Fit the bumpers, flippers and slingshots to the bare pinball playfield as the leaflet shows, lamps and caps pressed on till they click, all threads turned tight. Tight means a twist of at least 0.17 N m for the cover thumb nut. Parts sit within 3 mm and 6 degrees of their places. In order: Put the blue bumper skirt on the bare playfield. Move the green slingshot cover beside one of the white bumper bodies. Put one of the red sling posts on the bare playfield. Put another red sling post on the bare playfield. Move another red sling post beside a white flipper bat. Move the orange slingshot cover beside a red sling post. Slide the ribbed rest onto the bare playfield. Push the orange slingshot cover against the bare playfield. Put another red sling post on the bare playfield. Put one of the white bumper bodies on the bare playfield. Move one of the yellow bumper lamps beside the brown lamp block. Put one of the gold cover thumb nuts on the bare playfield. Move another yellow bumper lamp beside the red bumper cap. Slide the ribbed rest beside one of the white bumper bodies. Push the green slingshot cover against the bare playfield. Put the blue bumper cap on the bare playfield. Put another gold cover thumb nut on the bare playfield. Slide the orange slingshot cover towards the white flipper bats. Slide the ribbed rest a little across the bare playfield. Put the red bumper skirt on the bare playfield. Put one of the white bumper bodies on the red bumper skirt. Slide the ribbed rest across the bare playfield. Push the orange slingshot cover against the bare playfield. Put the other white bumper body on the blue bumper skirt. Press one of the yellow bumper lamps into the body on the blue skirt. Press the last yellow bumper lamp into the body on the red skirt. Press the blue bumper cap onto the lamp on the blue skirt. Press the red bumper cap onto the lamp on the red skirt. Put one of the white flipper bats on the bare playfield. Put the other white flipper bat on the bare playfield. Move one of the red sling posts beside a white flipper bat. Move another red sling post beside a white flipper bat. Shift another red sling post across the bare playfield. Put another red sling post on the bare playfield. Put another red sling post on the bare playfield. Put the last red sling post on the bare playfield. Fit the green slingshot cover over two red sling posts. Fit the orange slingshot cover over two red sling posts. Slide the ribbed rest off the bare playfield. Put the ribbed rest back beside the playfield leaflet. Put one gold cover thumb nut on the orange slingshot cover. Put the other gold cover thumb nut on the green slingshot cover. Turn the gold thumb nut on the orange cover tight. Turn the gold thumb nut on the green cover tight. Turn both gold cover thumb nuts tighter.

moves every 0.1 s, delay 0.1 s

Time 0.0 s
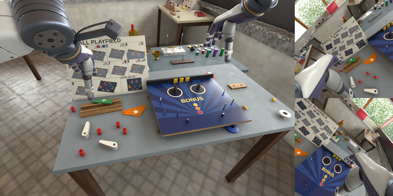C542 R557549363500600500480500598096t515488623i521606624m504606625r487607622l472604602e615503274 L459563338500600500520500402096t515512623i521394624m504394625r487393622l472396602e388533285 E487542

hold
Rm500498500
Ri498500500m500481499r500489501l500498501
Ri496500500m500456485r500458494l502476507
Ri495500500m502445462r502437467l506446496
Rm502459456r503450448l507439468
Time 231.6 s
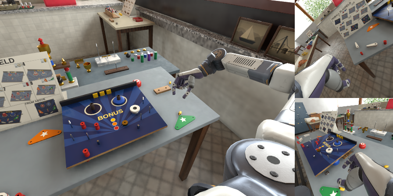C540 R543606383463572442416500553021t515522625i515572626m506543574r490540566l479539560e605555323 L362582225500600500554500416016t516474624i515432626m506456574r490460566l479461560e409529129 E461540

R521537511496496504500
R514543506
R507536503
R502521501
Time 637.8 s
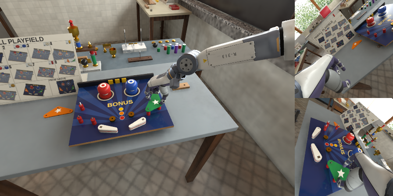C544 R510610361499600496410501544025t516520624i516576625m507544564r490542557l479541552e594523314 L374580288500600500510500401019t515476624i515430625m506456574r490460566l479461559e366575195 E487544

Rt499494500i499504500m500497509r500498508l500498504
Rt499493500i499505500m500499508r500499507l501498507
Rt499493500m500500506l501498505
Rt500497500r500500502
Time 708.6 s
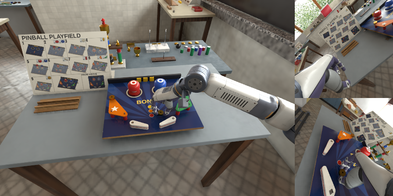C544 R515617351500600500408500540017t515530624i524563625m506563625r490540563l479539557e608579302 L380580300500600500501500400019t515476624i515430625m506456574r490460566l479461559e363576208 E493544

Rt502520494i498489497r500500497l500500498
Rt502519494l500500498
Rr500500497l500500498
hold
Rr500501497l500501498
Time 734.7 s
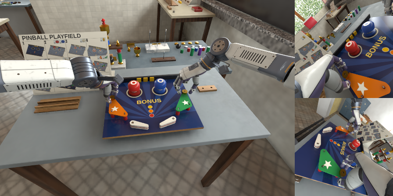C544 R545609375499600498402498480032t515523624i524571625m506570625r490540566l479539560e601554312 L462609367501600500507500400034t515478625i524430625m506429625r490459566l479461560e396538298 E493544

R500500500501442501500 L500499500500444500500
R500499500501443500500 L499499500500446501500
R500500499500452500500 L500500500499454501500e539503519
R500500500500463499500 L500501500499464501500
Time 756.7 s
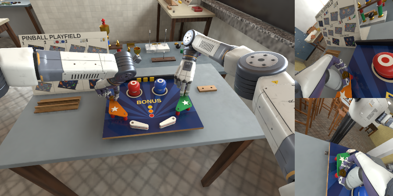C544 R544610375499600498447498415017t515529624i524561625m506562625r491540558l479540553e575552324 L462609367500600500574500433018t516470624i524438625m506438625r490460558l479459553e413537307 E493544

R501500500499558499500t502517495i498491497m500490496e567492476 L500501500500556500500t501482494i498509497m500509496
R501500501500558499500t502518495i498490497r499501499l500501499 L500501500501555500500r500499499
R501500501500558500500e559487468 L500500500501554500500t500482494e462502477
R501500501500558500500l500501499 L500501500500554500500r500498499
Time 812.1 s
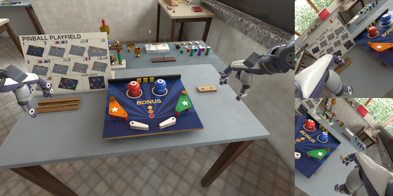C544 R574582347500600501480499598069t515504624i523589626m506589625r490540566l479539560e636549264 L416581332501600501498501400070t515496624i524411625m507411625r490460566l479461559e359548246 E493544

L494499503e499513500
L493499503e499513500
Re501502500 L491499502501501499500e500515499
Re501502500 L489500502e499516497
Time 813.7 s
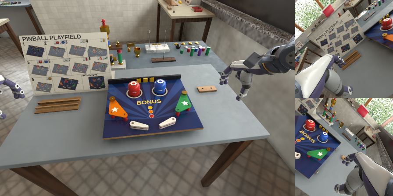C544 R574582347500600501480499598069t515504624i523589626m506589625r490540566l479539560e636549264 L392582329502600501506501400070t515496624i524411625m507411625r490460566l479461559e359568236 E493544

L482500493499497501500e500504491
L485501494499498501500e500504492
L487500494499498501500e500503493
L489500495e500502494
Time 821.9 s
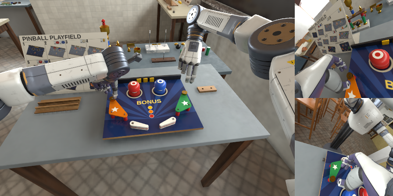C544 R545592375500600500471500404035t515522625i523572625m506572625r490540566l479539560e568539324 L462603366500600499568499427036t515478624i523428626m507428625r490460566l479461560e408555306 E493544

R500531501e504524503
R501515500500500500500e503512501
L499499500
hold
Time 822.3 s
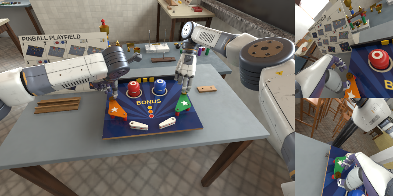C544 R544603375500600500472500404035t515522625i523572625m506572625r490540566l479539560e569545324 L462603366500600499568500427036t515478624i523428626m507428625r490460566l479461560e407555306 E493544

hold
hold
hold
R499504500 L499507500
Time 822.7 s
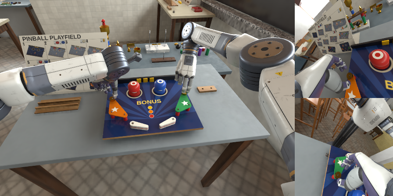C544 R545603375500600500472500404035t515522625i523572625m506572625r490540566l479539560e569545324 L462603366500600499568500427036t515478624i523428626m507428625r490460566l479461560e407555306 E493544

R499509500 L499514501501500500500
R499514501 L499519501
R499516501501501500500 L500517501
R499515501 L500511500
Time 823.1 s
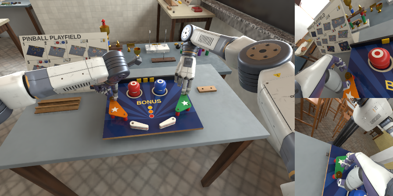C544 R544606375500600500472500404035t515522625i523572625m506572625r490540566l479539560e568548325 L462608367500600500568500427036t515478624i523428626m507428625r490460566l479461560e407558306 E493544

R500511500
R501506500
hold
R500500500
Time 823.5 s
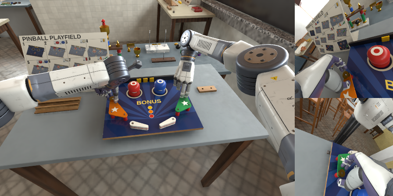C544 R544610375500600501471501404035t515522625i523572625m506572625r490540566l479539560e569549325 L462610367500600500568500427036t515478624i523428626m507428625r490460566l479461560e407559306 E493544

hold
R500500500
Ri500499500m500499500 Lt500499500m500501500
hold
Rt500501500
Rt500501500
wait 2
R500500500500499500500 L500500500500499500500
R500500500500498500500 L500500500500498500500
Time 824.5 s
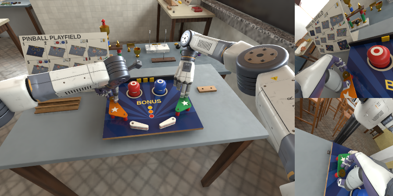C544 R544610375500600501471501404033t515522625i523571625m506571625r490540566l479539560e569549325 L462610367500600500569500427034t515478624i523428626m506429625r490460566l479461560e407559306 E493544

hold
hold
R500501500499499500500 L500502500500499500500
R500503500 L500503500
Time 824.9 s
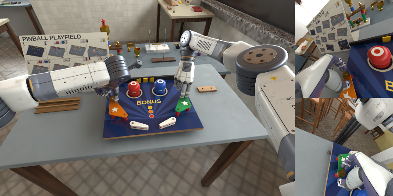C544 R544610375500600500473500404033t515522625i523571625m506571625r490540566l479539560e568549325 L462610367500600500570500429034t515478624i523428626m506429625r490460566l479461560e408559306 E493544

L500503500
hold
hold
Rt500506500i501497501m500496501 Lt500495500i500506499m500504500
hold
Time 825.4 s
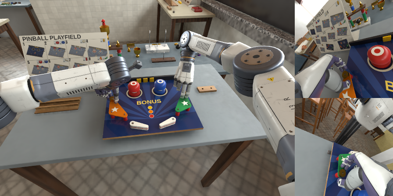C544 R544611375500600500474500404031t515524625i523570625m506570625r490540566l479539560e567550325 L462611367500600500570500429032t515477624i523429626m506430625r490460566l479461560e408559307 E493544

Rt500506500i500496500m500495500 Li500506500m500505500
Rt500501500i500493500m500494500 Lt500496500i500504500m500505500
Rm500494500 Lt500496500i500504500
Ri500494500m500494500 Lt500496500i500505500m500505500
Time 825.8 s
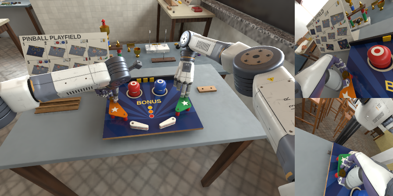C544 R544611375500600500474500404021t515527625i524564626m506562626r490540566l479539560e567550325 L462611367500600500570500429021t515471625i524436625m507436625r490460566l479461560e408559307 E493544

Ri500492499m500494499 Lt500499500i500501500m500501500
R500502501i500493499m500499499 Lt501489497i499505498m499505498r500500498l500500499
Rt500507499i499496499m500497499 Lt502478492i498510496m499510495r500500497l501500497
Rt501518495i498493497m500492496r500500498l500501498 Lt503471488i498514495m499513494r500500497
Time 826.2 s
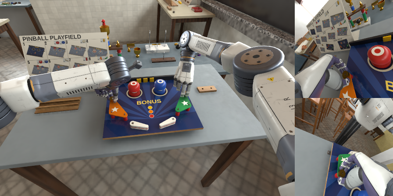C544 R544611375500600500474500404019t515527625i525561626m506561626r490540566l479539560e567550325 L462611367500600500570500429018t515469624i523437625m506437625r490460565l479461559e408559307 E493544

Rt503528490i497487495m499486494r500500497l500500497 Lt503473489r500500497l501499497
Rt503530488i497485494m499485493r500500497 L499500501t503473489i498515495m500513494r500500497l501499497
Rt503530488i497484494m499484492r500500497l501500497 Lr500500497
Rm500485493r500500497 Lm500513495r500500497l500500498
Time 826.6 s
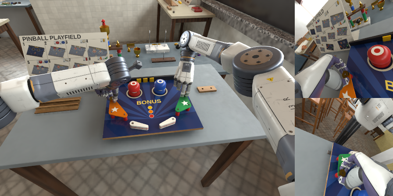C544 R544611376500600500474500404016t515529624i524560625m505560625r490540563l479539556e567550325 L462611367500600500570500429016t515469624i524437625m506438624r490460561l479460555e408559307 E493544

Rr500500497l501501498
Rr500500497l500500498 Lr500499497l500500498
hold
Rr500501497l500500498
Lt504472489r500499499l500499499
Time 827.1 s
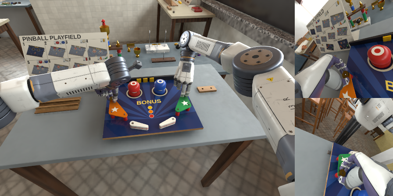C544 R544611376500600500474500404016t515529624i524560625m506561625r490540559l479539553e567550325 L462611367500600500570500429016t515469624i524438625m506438625r490459557l479460552e408559307 E493544

hold
Rr500501499l500501499
Lr499499499l500499499
hold
Rr499501499l500501499
R500501501500504500500 L500500501500504501500
R500501500500512500500 L500500501500511501500
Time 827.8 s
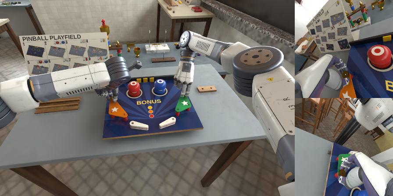C544 R544611376500600500472500404016t515530624i524560625m506561625r490542556l478541551e567550325 L462611367500600500569500428016t515469624i524438625m506439625r490458556l478458551e408559306 E493544

R501501500500518501500 L501500501500517500500
R501501500500521501500e521495496 L501500501500521499500e484495491
R501501500500517500500 L502500502500517500500
L502500502500510500500t500472488m500510495r500499499
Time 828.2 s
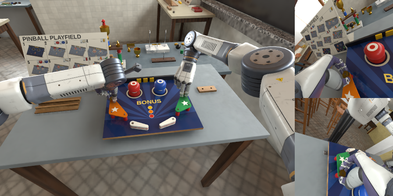C544 R545611375500600499452499412015t511529624i524559625m507561625r490542556l478541551e574549324 L462611367499600500553500415016t518469624i524437625m506440624r490458556l478458551e402558304 E493544

R500501501t509530488i497487495m498483492r500501500
Lt497472489
Rt511530488
R500501501500501500500
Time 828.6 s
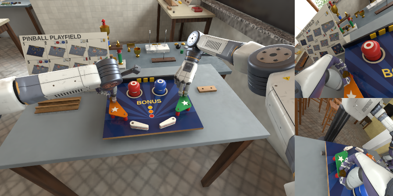C544 R545611375500600500448500414015t511529624i524559625m504560625r490543556l478541551e575548324 L462610367499600500549500413016t519469624i523437625m506440624r490457556l478458551e402558304 E493544

R500501501500505500500 L503500502500506499500
R500501501500510500500 L503500502500511499500t496472489
R500501501500513500500 L503500501500514500500
R500501501500513500500e515503497 L503500501500513500500
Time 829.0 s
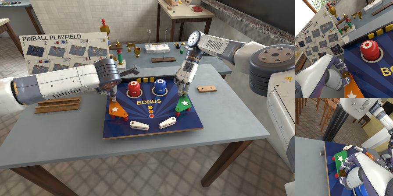C544 R545611375500600499442500419014t511530624i524559625m504560625r490543556l478541551e578548323 L462610367500600500541500409016t518469624i524438625m506439624r490457556l478458551e400558302 E493544

Rt513530488i497486494 L503500501500509500500
R500501501500504501500 Lt495472488
hold
hold
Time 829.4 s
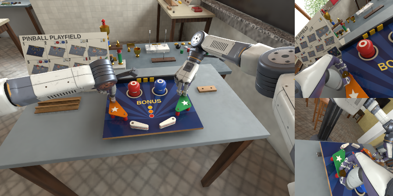C544 R544611375500600499434499424014t510530624i525558625m504560625r490543556l478541551e581549322 L462610367499600500533500406016t519469624i524438625m506439625r490457556l478458551e398558302 E493544

R500501501500506500500t515530488m501485493 L502500501500506500500t493473488
R500501501500511500500 L502500501500511499500
R500501501500513500500 L502500501500514499500
R500501501500513500500 L502500501500513500500
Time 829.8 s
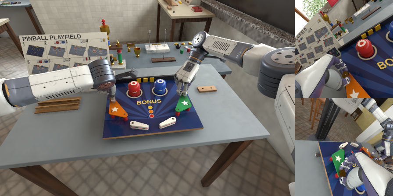C544 R544610375499600499428499430014t510530624i525558625m506560625r490543556l478541551e584549321 L462610367499600500525500403016t519469624i524438625m506439625r490457556l478458551e396558300 E493544

R500501501500509500500t517530488i495485494m499484492 L502500500500509500500t492473488
hold
Lt491473488
Rt518531487m500488494
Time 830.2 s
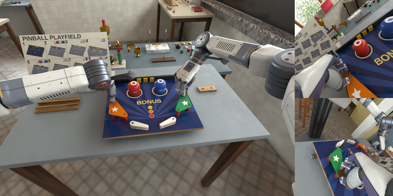C544 R544610376499600499422499437014t510530624i524560625m505558625r490543556l478541551e586549320 L462610367499600500517500401016t519469624i524438625m506439624r490457556l478458551e395558299 E493544

hold
R502501500500503499500 L502500500500504500500t490473488
R502501499500508499500 L502500500500509500500
R502501499500512500500 L503500500500513499500e493497495
R501501500501514500500t510531487e520503491 L504500500500514499500t503476491m500508497
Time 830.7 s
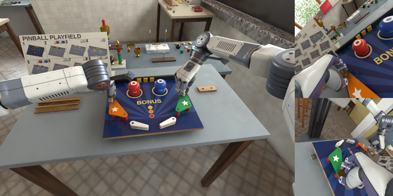C544 R544611375500600499418499443009t528535623i523559625m505559625r490543556l478541551e589548319 L462611367499600500508500400004t501459619i524438625m506442623r490457556l478458551e393558298 E493544

R501501502501511500500t496522491i497483493m501486493 L506500499500512500500t515483495m500508496
R504500503501507500500t489506498i499489495m501489495 Li498514495m499510495
R504500504m500490495 Lt513491498i498515495m499511495
hold
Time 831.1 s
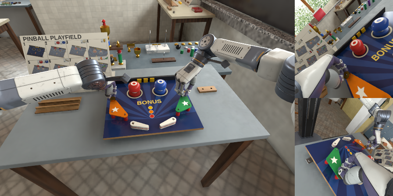C544 R544611375500600499412499452000t530551617i523555624m506556624r490543556l478541551e593550317 L462610368499600501499501400000t505450616i524439625m506442624r490457556l478458551e392557297 E493544

Rt489507497i498487495m499487494 Lt512490497i497516495m500512495
Rt492506498i498487496m500488495 Lt511490497
Rt491495503i499498499m501499498r500499502l500499501 Lt508502502i498506498m500502498r500501502l500501501
Rt487472508i500515502m501514501r500497504l501498506 L506503497t503527507i500487500m500483501r500502506l501502506
Rt488457508i501526501m500532501r500498508l501498505 Lt506543508i502475500m501470501r500502509l501502505
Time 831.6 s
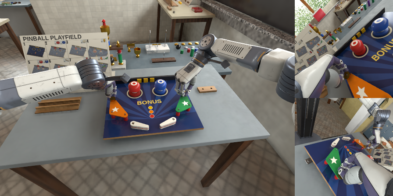C544 R544611375500600499412499452000t530551617i523558625m506558624r490541558l478540553e593550317 L462610368499600501499501400000t505450617i524438626m507439624r490458558l478460553e392557297 E493544

Rt488456508i502526501m500530502r500499507 L506503497499501499500t507546507i501476500m500473501l501501507
Rt486451505i500523499m500520500l500500502 Lt511543502i499482499m499484499r500501505
Rt487469498i499511499r500500502 Lt507516499i498492499r500500502l500500502
Rt495491499l500500502 Lt503503500i499497500m500498500r500500501l500500501
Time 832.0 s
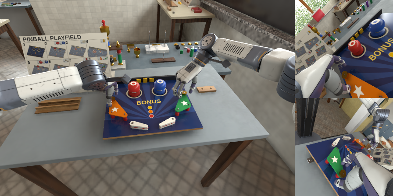C544 R544611375500600499412499453072t515501624i524588625m506589625r490540565l478539557e592549316 L463611366499600500498500400074t515500623i524411625m506412625r490460566l479461559e391557296 E493544

Rt499503500r500500501 Lt500496501
Rt502507501l501500502
hold
Lt500499500
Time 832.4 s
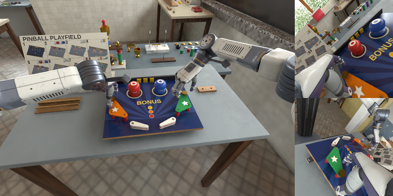C544 R544611376500600500412500452071t514503624i524589625m506589625r490540566l479539559e592550317 L463611367499600500498500400071t515497624i524411626m507411625r490460566l479461560e392557297 E493544

R500499500 L500499500
R500492499 L500493500
R500482500 L500483500
R500467500 L499468499
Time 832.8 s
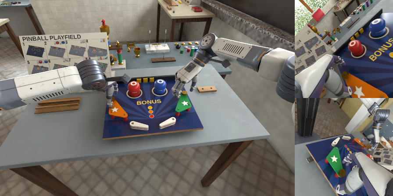C544 R544608375500600500412500452070t515504624i524589625m506589625r490540566l479539559e593548317 L463608367499600500498500400070t515496624i524411626m507411625r490460566l479461560e392556297 E493544

R501454500e500478498 L497455497
R504446496e503474496 L491448492
R508445492500501500500e508473492 L485448487
R512455487500508500500e522479484 L476454480
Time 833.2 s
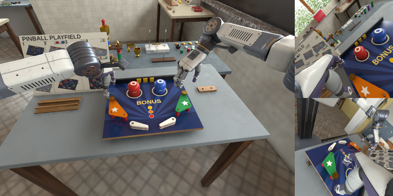C544 R545591375500600500412500452070t515504624i524589625m506589625r490540566l479539559e594539315 L460592365500600500498500400070t515496624i524411626m507411625r490460566l479461560e389548294 E493544

R516467485500516500500e533483476 L470462475
R517480486500526500500e540489470 L463473469
R515487487499533500500e541492466 L459482466499499500500
R514492487499537500500e540494464 L456491464
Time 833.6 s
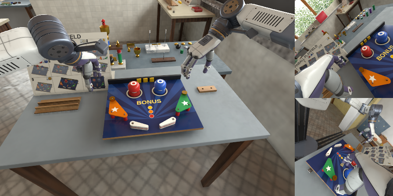C544 R552579369500600500402500482070t515504624i524589625m506589625r490540566l479539559e608534304 L446577353500600500498500400070t515496624i524411626m507411625r490460566l479461560e377544282 E493544

R515493485500537500500e539496461 L456497464499499500500
R517495484500537500500e537498458 L456500463
R519496482500537501500e534500457 L456501463500499500500
R520498481500538501500 L458502464
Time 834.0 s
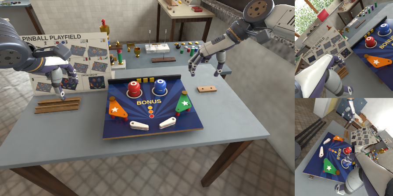C544 R558577363500600499405500532070t515504624i524589625m506589625r490540566l479539559e622533288 L428577339500600500500500400070t515496624i524411626m507411625r490460566l479461560e365546262 E493544

R520499481500537500500 L462506468499499500500
R520500481500537500500 L475511479
R521501481500537500500 L488515491
R522501481500538500500 L497512499
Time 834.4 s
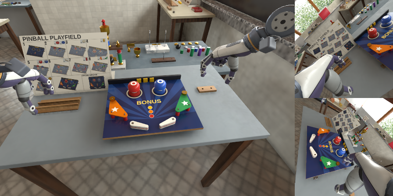C544 R565577356500600500428500569070t515504624i524589625m506589625r490540566l479539559e632537273 L418580330500600500500500400070t515496624i524411626m507411625r490460566l479461560e360549248 E493544

R522501482499537500500
R519502483499535500500
R515504485500531499500
R509510491500519499500
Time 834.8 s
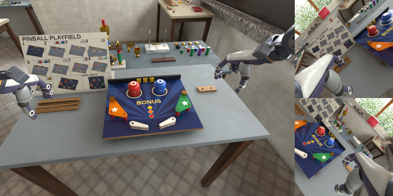C544 R573578348500600500473500596070t515504624i524589625m506589625r490540566l479539559e636543264 L417582330500600500500500400070t515496624i524411626m507411625r490460566l479461560e360550248 E493544

R505515496
R502513499499501500500
hold
hold
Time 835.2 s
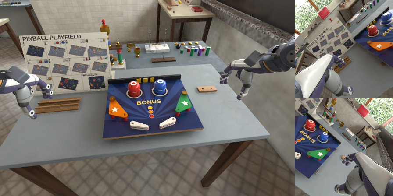C544 R575582347500600500480500598070t515504624i524589625m506589625r490540566l479539559e636545262 L417582330500600499501499400070t515496624i524411626m507411625r490460566l479461560e360550247 E493544

L500500500
R500500500
hold
hold
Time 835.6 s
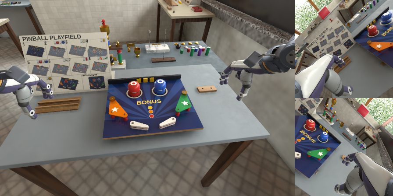C544 R575582347500600500480500598070t515504624i524589625m506589625r490540566l479539559e636545263 L417582330500600500501500400070t515496624i524411626m507411625r490460566l479461560e360550248 E493544

hold
hold
hold
hold
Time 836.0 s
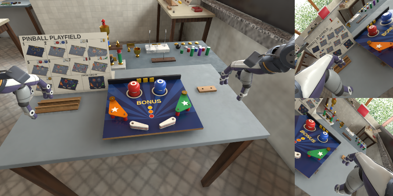C544 R575582347500600500480500598070t515504624i524589625m506589625r490540566l479539559e636545263 L417582330500600500501500400070t515496624i524411626m507411625r490460566l479461560e360550248 E493544

done
